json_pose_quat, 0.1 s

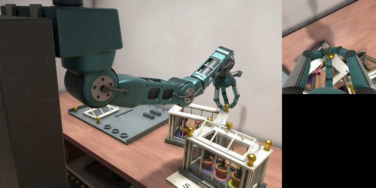R 723 -146 184, 8 -26 -96, -85 -52 7, 16, tips 0 -9 151, 12 7 152, -22 13 153. Base. Camera -274 -434 573, 74 58 -34, 62 -78 2
{"arm": {"position": [0.723, -0.146, 0.184], "rotation": [0.095, 0.866, -0.480, 0.102], "gripper": 0.016, "thumb": [0.000, -0.009, 0.151], "index": [0.012, 0.007, 0.152], "middle": [-0.022, 0.013, 0.153]}, "base": [0.000, 0.000, 0.000]}

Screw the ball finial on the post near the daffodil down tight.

{"arm": {"position": [0.721, -0.147, 0.184], "rotation": [0.112, 0.784, -0.604, 0.088], "gripper": 0.000, "thumb": [0.000, 0.004, 0.142], "index": [-0.010, -0.005, 0.136], "middle": [0.005, -0.002, 0.137]}}
